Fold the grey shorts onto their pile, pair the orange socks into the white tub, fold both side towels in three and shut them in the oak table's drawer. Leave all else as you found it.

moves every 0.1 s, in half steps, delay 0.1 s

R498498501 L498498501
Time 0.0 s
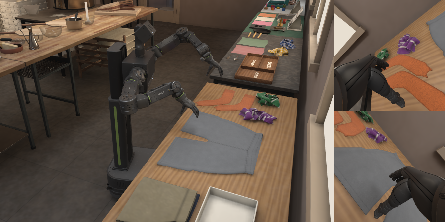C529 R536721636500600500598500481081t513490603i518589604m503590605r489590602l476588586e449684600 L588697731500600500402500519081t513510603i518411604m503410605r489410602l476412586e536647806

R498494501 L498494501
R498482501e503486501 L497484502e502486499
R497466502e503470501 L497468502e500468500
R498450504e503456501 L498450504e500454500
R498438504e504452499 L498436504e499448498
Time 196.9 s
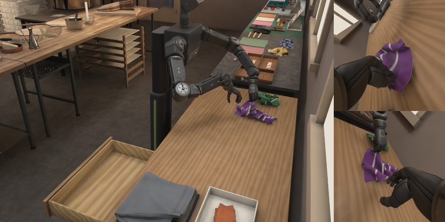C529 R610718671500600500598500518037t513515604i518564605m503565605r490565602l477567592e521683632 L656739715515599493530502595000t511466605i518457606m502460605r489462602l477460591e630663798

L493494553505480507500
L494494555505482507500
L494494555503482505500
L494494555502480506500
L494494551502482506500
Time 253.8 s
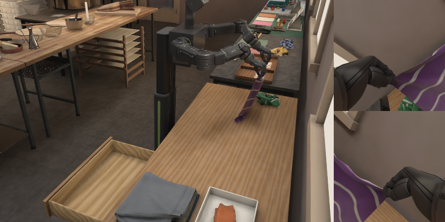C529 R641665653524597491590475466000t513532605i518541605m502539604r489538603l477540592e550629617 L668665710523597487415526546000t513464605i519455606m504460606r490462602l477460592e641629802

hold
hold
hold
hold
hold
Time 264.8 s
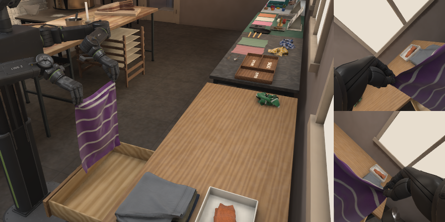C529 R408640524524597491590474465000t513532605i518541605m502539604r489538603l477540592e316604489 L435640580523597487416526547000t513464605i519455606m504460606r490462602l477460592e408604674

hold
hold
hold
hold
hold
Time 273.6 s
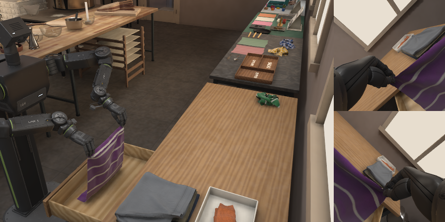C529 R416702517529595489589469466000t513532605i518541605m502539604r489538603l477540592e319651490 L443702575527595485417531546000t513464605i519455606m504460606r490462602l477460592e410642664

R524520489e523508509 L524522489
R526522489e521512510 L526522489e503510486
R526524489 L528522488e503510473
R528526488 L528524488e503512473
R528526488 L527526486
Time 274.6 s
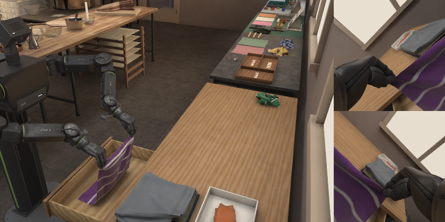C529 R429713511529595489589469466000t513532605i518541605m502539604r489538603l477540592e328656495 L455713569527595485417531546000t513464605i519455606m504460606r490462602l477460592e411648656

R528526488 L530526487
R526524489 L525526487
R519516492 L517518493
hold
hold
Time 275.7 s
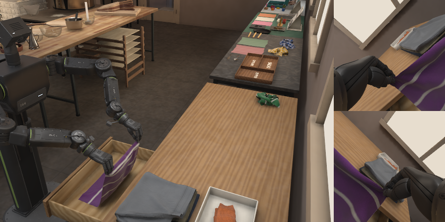C529 R435719508529595489589469466000t513532605i518541605m502539604r489538603l477540592e333660498 L462720566527595485417531546000t513464605i519455606m504460606r490462602l477460592e411653650

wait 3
R486498505 L487498506
R475498510500498500500 L476498511
R466498514 L469496514e500490514
R464498515 L465496517
R464498518 L465498517
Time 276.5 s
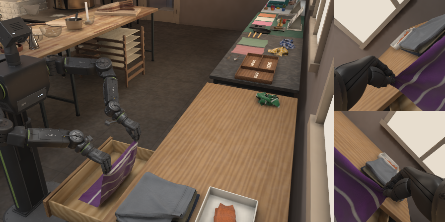C529 R432719509529595489589469466000t513532605i518541605m502539604r489538603l477540592e331660497 L459720568527595485417531546000t513464605i519455606m504460606r490462602l477460592e411653652

R464500515 L467500515
R465500517 L466498514
R466500514498500501500e486498490 L466498514
R465502517e487500492 L467500515
R466502514e487498492 L467502515
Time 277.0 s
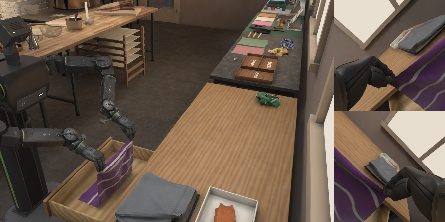C529 R425719513529595489589469467000t513532605i518541605m502539604r489538603l477540592e326660494 L452719571527595485417531546000t513464605i519455606m504460606r490462602l477460592e411652657

R469502514 L467504515
R469504514 L467506515
R469506514 L469506514
R469506514 L469506514e500500510
R469512514 L471510515e499500503
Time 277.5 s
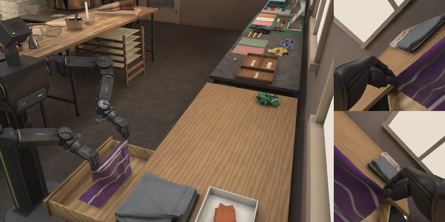C529 R418720515529595488589469467000t513532605i518541605m502539604r489538603l477540592e322661492 L445720574527595485417531546000t513464605i519455606m504460606r490462602l477460592e411653660

R472518512 L473516514501500502500e499506503
R475522513 L475522513e499514506
R475524513 L474524511e499518506
R475524513 L475524513e499516498
R474524511501500502500 L475524513
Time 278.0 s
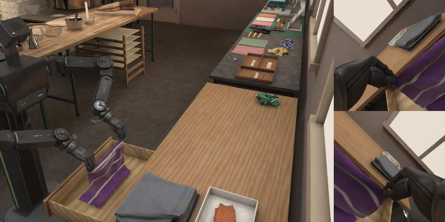C529 R412724518529595489589469467000t513532605i518541605m502539604r489538603l477540592e320663491 L440724576527595485417530546000t513464605i519455606m504460606r490462602l477460592e411655662

R475524513 L475524513
R474524511 L475524513501500502500
R476524511 L475524513
R475524513 L475524510
R475524513 L474524511
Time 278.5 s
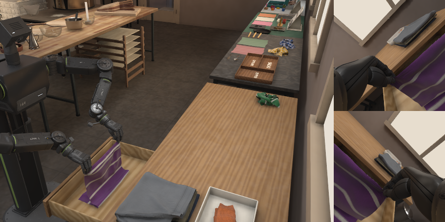C529 R407730520528595489589470466000t513532605i518541605m502539604r489538603l477540592e317666491 L435730579526596486416530546000t513464605i519455606m504460606r490462602l477460592e410658663

R475524513 L475524513
R476524511501500502500 L475522513
R476522511 L476524511501500502500
R475522510501500504500e497506499 L476522511
R475522510e500506500 L476524511502500503500e498510494
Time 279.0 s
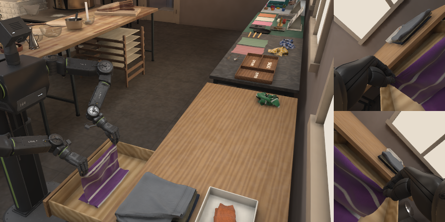C529 R402735523527596490589471466000t513532605i518541605m502539604r489538603l477540592e315670491 L429735581526596486416529546000t513464605i519455606m504460606r490462602l477460592e410662663

R476522511 L476522511
R476522511501500502500 L476522511
R476522511501500502500 L476522511499500503500
R476522511 L476522511
R484516509501500502500 L483514507501500502500
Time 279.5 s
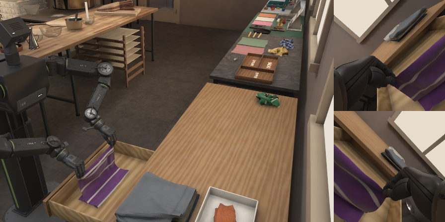C529 R397741525526596490590472466000t513532605i518541605m502539604r489538603l477540592e314672491 L424740584524596487416527547000t513464605i519455606m504460606r490462602l477460592e409665664

L491506504
hold
hold
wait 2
R491506504 L492506506
R484514509501500502500 L484516509501500502500
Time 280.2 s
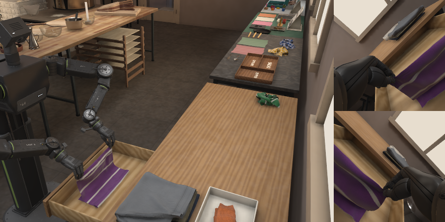C529 R395743526525596490590473466000t513532605i518541605m502539604r489538603l477540592e314673491 L422742584523596488416526547000t513464605i519455606m504460606r490462602l477460592e409666664

R478520510 L478522510
R476520511 L478522510499500503500
R476520511499502503500 L478522510
R477520513 L477522513499500503500e498510497
R479518512501500502500 L479520512501500502500e498510494
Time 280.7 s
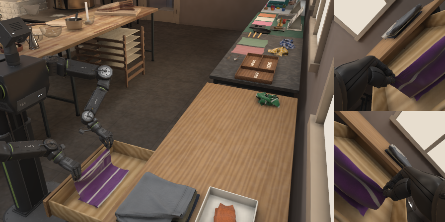C529 R391747528524597491590475466000t513532605i518541605m502539604r489538603l477540592e312676491 L419747586522597488415525547000t513464605i519455606m504460606r490462602l477460592e408670664

R481518511501500502500 L480518509
R480518509501500502500e501504502 L480516509501500502500
R483516507e502504503 L481516508
R497514502501500502500 L497514502501500502500
R511512495 L513512494
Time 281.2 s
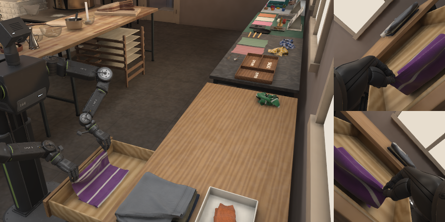C529 R387751530522597491591476465000t513532605i518541605m502539604r489538603l477540592e312678492 L414751588520597488415524547000t513464605i519455606m504460606r490462602l477460592e408672664

R522510490 L524510489
R525510487501500502500 L526510489501500502500
R526512489 L525512490
R523516491499500503500 L522516490
R520518491 L520518491501500502500
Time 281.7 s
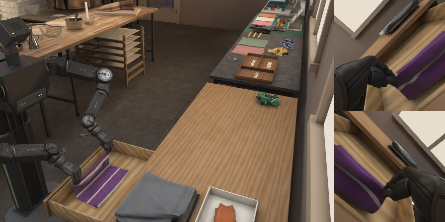C529 R391754528521597492591478465000t513532605i518541605m502539604r489538603l477540592e314679493 L419754586519598489415522547000t513464605i519455606m504460606r490462602l477460592e408673662

R520518491501500502500 L520518491
R520518491501500502500 L520518491e500504483
R520518491 L520518491e500504483
R520518491 L520518491501500502500
R520518491501500502500 L520518491
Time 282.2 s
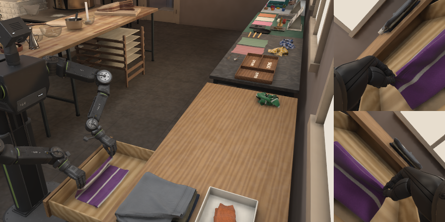C529 R396758526519598492591479465000t513532605i518541605m502539604r489538603l477540592e317680495 L424758584518598490414521547000t513464605i519455606m504460606r490462602l477460592e407674659

R520518491 L520518491499500503500
R519516492e521502512 L519518492
R513512494 L513512494
hold
R500500500
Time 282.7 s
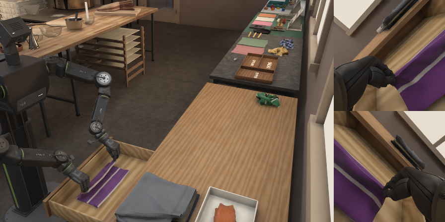C529 R401762524518598493592480465000t513532605i518541605m502539604r489538603l477540592e321681497 L428763582517598490414519547000t513464605i519455606m504460606r490462602l477460592e407676656

hold
hold
hold
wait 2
R504506499501500504500 L506506498502502503500
R509514496502502506500 L512514496503502505500
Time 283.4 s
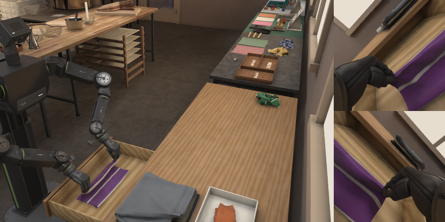C529 R401763524518598493592480465000t513532605i518541605m502539604r489538603l477540592e321681497 L428763582517598490414520547000t513464605i519455606m504460606r490462602l477460592e407676656

R514520493503502508500 L517520493505502507500
R514522493503502508500 L519520492505502507500
R514520493503502508500 L518520490505502507500
R514520493503502508500 L518518490505502507500
R513520494501502509500 L515520494506502508500
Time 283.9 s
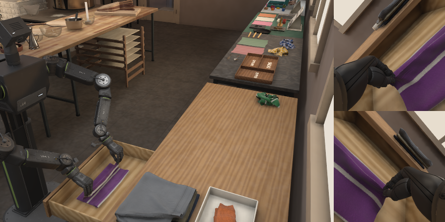C529 R404767522512599495592487463000t513532605i518542605m502539604r489538603l477540592e324682500 L432767580512599493414513549000t513464605i519455606m504460606r490462602l477460592e407677652

R514522495502500511500 L514520493506500508500
R513522494502500511500i497480489 L514522495506500508500
R512522496504500509500 L513522494506500508500
R511522495504500509500 L511522495506500508500
R509520496504500509500 L509520496506500508500e492514478
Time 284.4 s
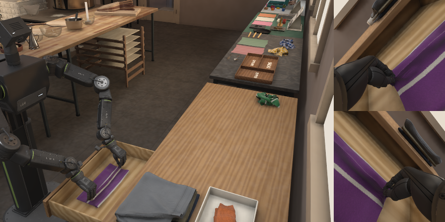C529 R407773521505600497593494463000t513532605i518542605m502539604r489538603l477540592e329683503 L435773579505600498414506550000t513463605i519455606m504460606r490462602l477460592e406678647

R508514497 L506514498e494514487
L503506501501500504500
R500500500501500502500 L500500500
L498498501500500500500
hold
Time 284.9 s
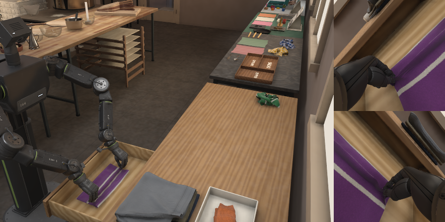C529 R408775520501600499593499463000t513532605i518542605m502539604r489538603l477540592e332684506 L437775578501600499413501550000t513463605i519455606m504460606r490462602l477460592e405680645

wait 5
L498500501
R498500501
R498502501
L498500501
L498502501
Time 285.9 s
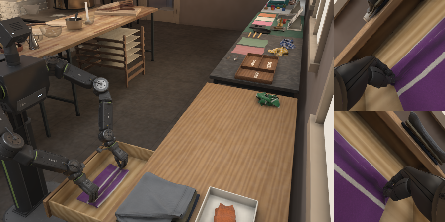C529 R408775520501600499593499463000t513532605i518542605m502539604r489538603l477540592e332684506 L436775578502600500413502550000t513463605i519455606m504460606r490462602l477460592e405681645

R497500502
R497502502 L498502501
hold
R498502501 L498502501
hold
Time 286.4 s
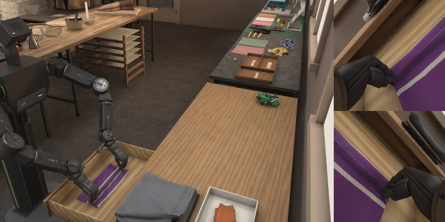C529 R408776520501600499593499463000t513532605i518542605m502539604r489538603l477540592e332684506 L436776578502600500413502550000t513463605i519455606m504460606r490462602l477460592e404681645

hold
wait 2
R498500501 L498500501
R498502501 L498502501
R498504501 L498504501
R498504501 L498502501
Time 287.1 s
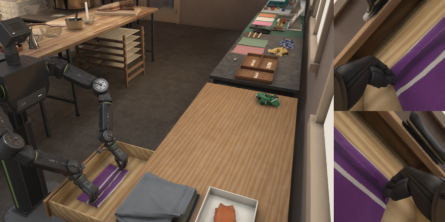C529 R408776520501600499593499463000t513532605i518542605m502539604r489538603l477540592e332685506 L437776578502600500413502550000t513463605i519455606m504460606r490462602l477460592e404681645

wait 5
L498500501
hold
hold
R500500500t503530484i497482491m502495497r500501500l499501500 Lt503471484i497518492m501509495r500498500l499499500
R502500499t501514493i499495497m501504500r500506500l498507501 L501500502t501488493i498505497m500498498r499491501l498492501
R503500498t500494499i500512501m500517502r498518501l499519501 L504500499t500510499i499490500m500485499r499482501l498483501
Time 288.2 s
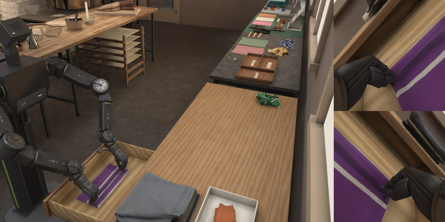C529 R408777520501600499593499463000t513532605i518542605m503539604r489539602l477541592e332685507 L437777578502600500413502550000t513463604i518455606m502460606r490461602l477459592e404682644

R503500498t499485500i500517500m500519501r500521500l500520500 L506498498t500520501i499485500m501479500r500480500l500476500
R506498498t500481501i499516500m500516500r500517500 L505498497t500522501i499484499m501483500l502484499
R506498498t500488501i499511499m500509500r501508499 L503498498t499514501i500491499r501492499
R506498498t500496500l501504500 L503498498t500505500m501497500
R503498498l501502500 L504498499
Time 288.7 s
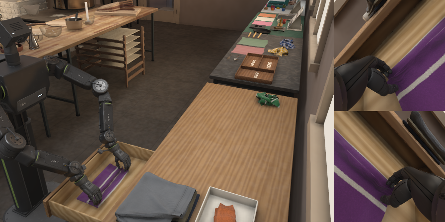C529 R410777519501600499593499463032t513517604i518561605m503561605r489561602l476562592e333685508 L438777577502600500413502550033t513483605i517438605m503438605r490439602l477437592e404682644

R503498498 L506498498t500499500
R503498498 L506498498
R506498498 L505498497
R506498498i500499500 L503500498
L502500499
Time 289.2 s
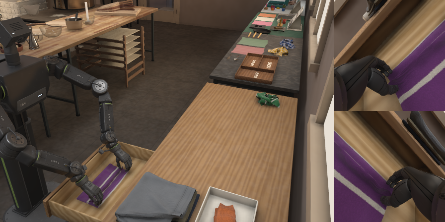C529 R411777519501600499593499463032t513517604i517562605m503561605r489561602l477563592e334685508 L439777577502600500413501550032t513483605i518438605m504438605r490438602l477436592e404682643

R500500500
hold
L498500501
R498500501
hold
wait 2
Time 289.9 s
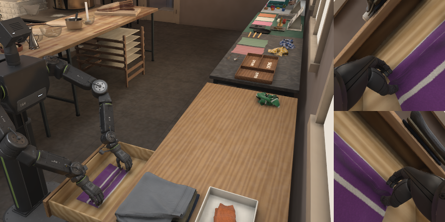C529 R412778519501600499593499463032t513517604i517561605m503561605r489561602l477563592e334686509 L440777576502600500413502550032t513483605i518438605m504438605r490438602l477436592e403682642

R498486501 L498488501
R498474501 L498474501
R498458501 L499460503
R497450502 L498450501
R498444501 L498444501
R498444501 L498442501e515458511
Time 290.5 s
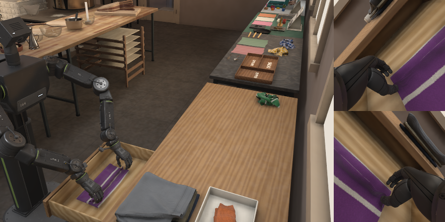C529 R412772519501600499593499463032t513517604i517561605m503561605r489561602l477563592e333682506 L440772577502600500413502550032t513483605i518438605m504438605r490438602l477436592e405679644

R498444501 L498444501e514458510
R498444501 L498444501e513458508
R498444501 L498444501
R497446499 L498446501
R497462502e500474490 L498462501
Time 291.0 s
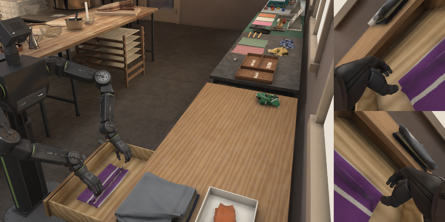C529 R412760519501600499593499463032t513517604i517561605m503561605r489561602l477563592e331675501 L440760577502600500413502550032t513483605i518438605m504438605r490438602l477436592e409670648

hold
R498494501
hold
L498498501
hold
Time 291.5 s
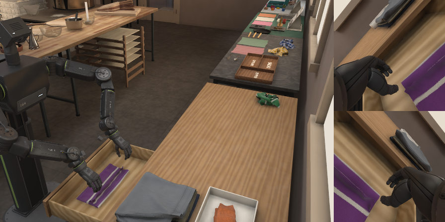C529 R412755519501600499593499463032t513517604i517561605m503561605r489561602l477563592e331671499 L440755576502600500413502550032t513483605i518438605m504438605r490438602l477436592e409667649

hold
L498498501
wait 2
L521474485
L547450470499500503500
L565432457
L569432452499500503500e499464445
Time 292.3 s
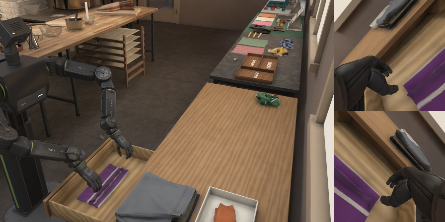C529 R412755519501600499593499463032t513517604i517561605m503561605r489561602l477563592e331671499 L443752574501600500413501550032t513483605i518438605m504438605r490438602l477436592e410664647

L569446455e494478441
L568460458e489496437
L567472459
L568478458
L568480458
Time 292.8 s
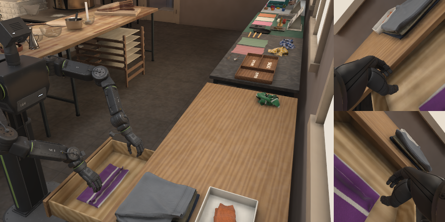C529 R412755518501600499593499463032t513517604i517561605m503561605r489561602l477563592e331671499 L459741564499600500413499550032t513483605i518438605m504438605r490438602l477436592e408660636

L563480461
L542488476
hold
hold
hold
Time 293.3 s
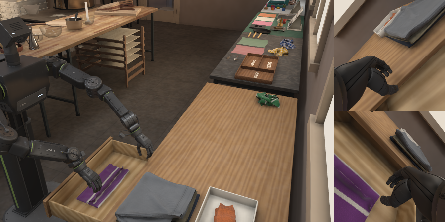C529 R412755518501600499593499463032t513517604i517561605m503561605r489561602l477563592e331671499 L471738557499600500413499550032t513483605i518438605m504438605r490438602l477436592e401669620

hold
hold
hold
L493498505
L492498506
hold
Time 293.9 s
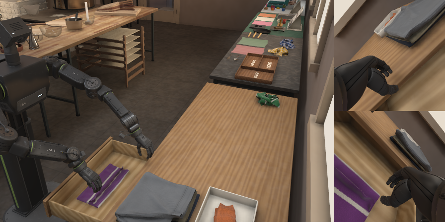C529 R412755518501600499593499463032t513517604i517561605m503561605r489561602l477563592e331671499 L471738557500600500413500550032t513483605i518438605m504438605r490438602l477436592e400670620

hold
hold
R498502504500502500500t500502500i500498500m500497500r500497500l500498500 L474510511500498500500t500497500i500502500m500503500r500502500l500502500
R499506506500504500500t500504500i500496500m500495500r500496500l500496500 L451524521500496500500t500495500i500504500m500505500r500505500l500504500
R500508507t500504500 L434536528500494500500i500504500
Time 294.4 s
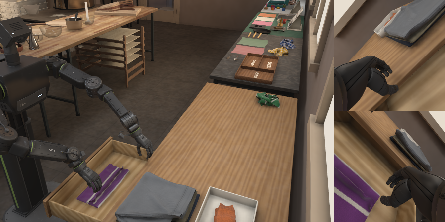C529 R412755518501600499593499463031t513517604i517561605m503561605r489561602l477563592e331671500 L470738557500600500413500550031t513482605i518438605m504439606r490438602l477437592e402669622

R500508507500504500500t500503500i500499500m500499500l500497500 L431540530500492500500t500496499i500501500m500501499l500503500
R500508507500504500500t501513497i500495499m500497499 L430540526501492502500t501489497i500505499m500503499
R499510506500506500500t499500500i500501500m500499500 L432540525501492502500t500499500i500501500m500501500
R500510507t500507498i500496499m500497499 L432540525501494502500t500495499i500503500m500502500
R498512508500504500500t499495502i500501501m500501501 L433542527500494500500t499505501i500499500m500499500
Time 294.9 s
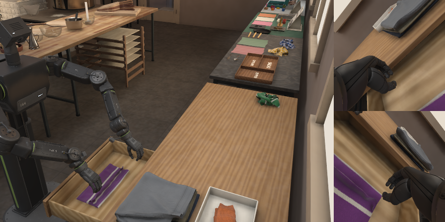C529 R412757520501600500591499460016t513527603i517555604m503556605r489557602l477559592e332673501 L456747562500600500411500545016t513473603i518444605m504444605r490443602l477441592e407664632

R500514510t500496501m500501500 L437542524
R498520511 L443544522i500499500
R496524512 L446544520
R496528512 L449546521
R496528512 L450546520
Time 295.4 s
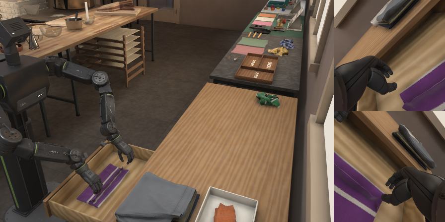C529 R412762522500600500591499458022t513522604i517557605m503556605r489557602l477559592e333676503 L443757567500600500409500542021t512477604i518443605m504443605r490443602l477441592e407668637

R496528512 L452546518
R496530508 L464546515
R496532505 L478544510
R495534503e510518518 L486544507
R495532503 L489540505
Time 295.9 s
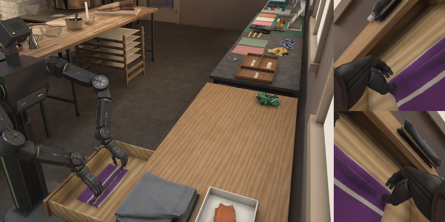C529 R411768523500600500591499458022t513522604i517557605m503556605r489557602l477559592e334681506 L435767571500600500409500542021t512477604i518443605m504443605r490443602l477441592e406675640

R494522502 L492526503
R497510502
L498502501
hold
hold
